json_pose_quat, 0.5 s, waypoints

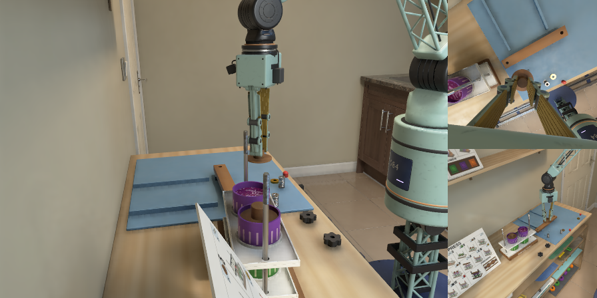R 707 191 177, 1 2 -100, -59 -81 -2, 28. Camera 957 1107 486, -16 -93 -32, -98 17 -3
{"arm": {"position": [0.707, 0.191, 0.177], "rotation": [0.011, -0.951, 0.310, -0.001], "gripper": 0.028}}

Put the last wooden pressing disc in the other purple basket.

{"arm": {"position": [0.725, 0.358, 0.212], "rotation": [0.002, -0.951, 0.308, -0.006], "gripper": 0.019}}
